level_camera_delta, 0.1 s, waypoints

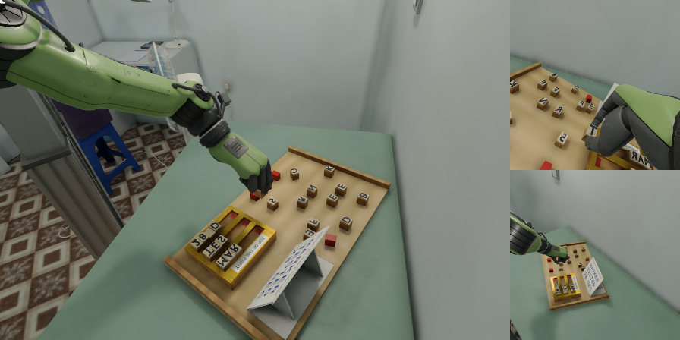R -29 430 453, 13 99 7, 78 -6 -63, 8, tips 15 31 124, 15 62 125, 7 45 62, -10 43 56. Base. Camera 1361, -5 64 76, 100 8 0

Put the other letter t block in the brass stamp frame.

R476500473503499503492t502515496i503485495m500500500r500500500 B500500500
